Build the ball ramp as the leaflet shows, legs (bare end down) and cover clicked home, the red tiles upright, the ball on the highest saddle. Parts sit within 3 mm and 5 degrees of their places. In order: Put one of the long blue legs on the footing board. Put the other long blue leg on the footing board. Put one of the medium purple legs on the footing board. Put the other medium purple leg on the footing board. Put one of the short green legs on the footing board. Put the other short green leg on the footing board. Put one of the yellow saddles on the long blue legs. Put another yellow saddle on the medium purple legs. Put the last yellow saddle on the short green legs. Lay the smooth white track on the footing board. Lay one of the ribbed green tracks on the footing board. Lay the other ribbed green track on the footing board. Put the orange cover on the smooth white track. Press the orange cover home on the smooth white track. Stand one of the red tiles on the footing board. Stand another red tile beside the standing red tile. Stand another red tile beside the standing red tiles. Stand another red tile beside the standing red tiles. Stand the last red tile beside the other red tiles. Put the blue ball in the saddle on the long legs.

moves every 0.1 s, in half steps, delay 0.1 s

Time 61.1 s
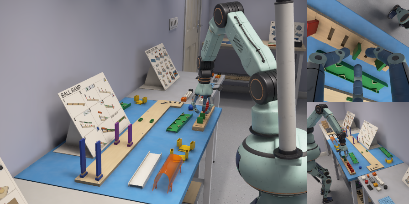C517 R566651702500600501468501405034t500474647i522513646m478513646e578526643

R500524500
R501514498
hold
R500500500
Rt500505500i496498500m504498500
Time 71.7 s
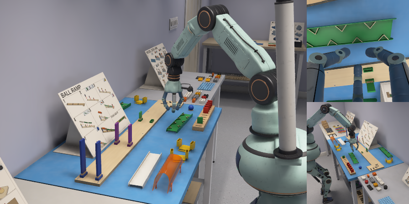C517 R528645693500600501417500445035t500475647i522513647m478513647e561528634

R563504486500464500500
R561504485500462500500
R563502486501462498500
R563502486501462498500
R561502485500464500500
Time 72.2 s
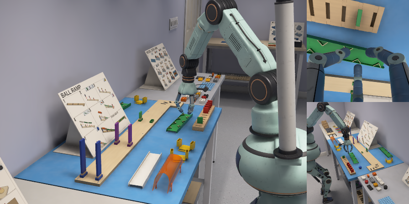C517 R546646690500600502441501419035t500475647i522513647m478513647e568521633

R559504486500466500500
R556502487500468500500
R542502491499474497500
R528502494499482497500
R514500497
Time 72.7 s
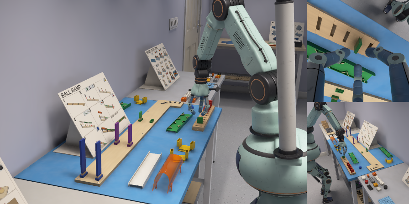C517 R560646686500600501466501406035t500475647i522513647m478513647e575517632

R504500500500498500500
hold
R500500500
R500502500
R500514500
R498526499
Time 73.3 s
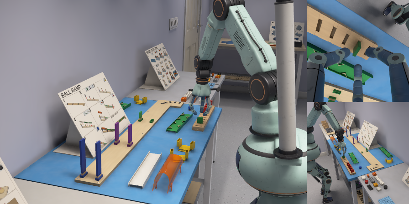C517 R561647686500600501468501405035t500475647i522513647m478513647e576517632

R498530499
R500530500
R500528500
R500524500
R500514500
